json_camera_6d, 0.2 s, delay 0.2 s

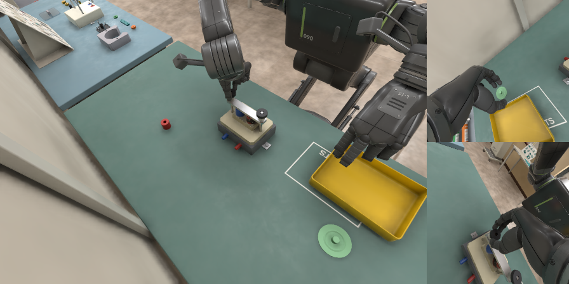R 51 -147 642, 13 54 83, 20 -84 51, 23, tips 17 27 124, 24 64 126, 6 65 125, -10 41 57, -22 41 51. L 266 9 424, 13 55 83, 72 -63 30, 37, tips 15 -21 124, 24 -73 125, 6 -73 125, -10 -40 66, -21 -39 60. Base. Camera 606, -13 -55 -83
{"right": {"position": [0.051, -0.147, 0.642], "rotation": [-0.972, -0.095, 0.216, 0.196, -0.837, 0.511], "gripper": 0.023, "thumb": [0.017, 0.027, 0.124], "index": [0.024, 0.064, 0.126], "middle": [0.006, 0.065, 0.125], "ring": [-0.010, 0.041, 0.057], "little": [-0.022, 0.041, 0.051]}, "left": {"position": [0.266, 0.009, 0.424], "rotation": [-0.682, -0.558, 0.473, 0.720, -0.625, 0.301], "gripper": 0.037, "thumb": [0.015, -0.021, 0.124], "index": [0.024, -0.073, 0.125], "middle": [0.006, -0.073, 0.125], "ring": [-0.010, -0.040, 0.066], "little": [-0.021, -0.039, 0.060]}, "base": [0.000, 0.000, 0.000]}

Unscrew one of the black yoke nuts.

{"right": {"position": [0.051, -0.148, 0.642], "rotation": [-0.757, 0.594, -0.272, -0.641, -0.595, 0.486], "gripper": 0.008, "thumb": [0.014, 0.039, 0.121], "index": [0.023, 0.057, 0.124], "middle": [0.006, 0.061, 0.123], "ring": [-0.011, 0.043, 0.056], "little": [-0.022, 0.042, 0.051]}, "left": {"position": [0.265, 0.009, 0.424], "rotation": [-0.682, -0.558, 0.473, 0.720, -0.625, 0.301], "gripper": 0.037, "thumb": [0.015, -0.021, 0.124], "index": [0.024, -0.073, 0.126], "middle": [0.006, -0.073, 0.125], "ring": [-0.010, -0.040, 0.066], "little": [-0.021, -0.039, 0.060]}, "base": [0.000, 0.000, 0.000]}
